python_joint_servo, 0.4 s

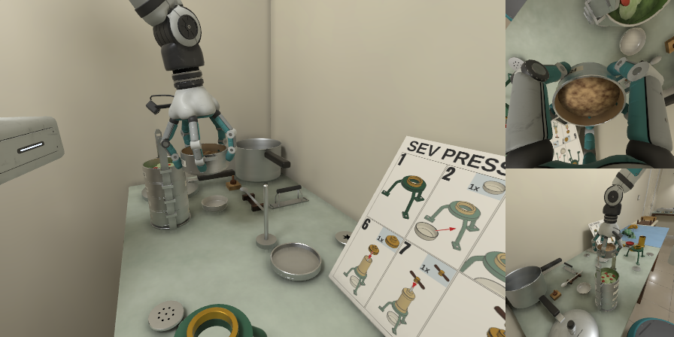R joints -39 17 124 -5 32 24, 420 278 209, 12 4 -99, 94 33 12, 97, tips 0 -58 147, 53 -18 147, 33 45 146, -33 45 146, -54 -18 146. Torso joints 774. Base. Camera 505 -295 373, 3 94 -33, 100 -4 -2
arm.servo_j([-0.680, 0.289, 2.170, -0.082, 0.567, 0.412])
arm.gripper.move(0.097)
arm.move_thumb(0.000, -0.058, 0.147)
arm.move_index(0.053, -0.018, 0.147)
arm.move_middle(0.033, 0.045, 0.146)
arm.move_ring(-0.033, 0.045, 0.146)
arm.move_little(-0.054, -0.018, 0.146)
torso.move(0.774)
base.move(0.000, 0.000, 0.000)

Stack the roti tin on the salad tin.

arm.servo_j([-0.817, 0.144, 2.123, -0.077, 0.761, 0.528])
arm.gripper.move(0.082)
arm.move_thumb(0.000, -0.042, 0.145)
arm.move_index(0.025, -0.007, 0.140)
arm.move_middle(0.016, 0.022, 0.140)
arm.move_ring(-0.017, 0.024, 0.141)
arm.move_little(-0.025, -0.009, 0.140)
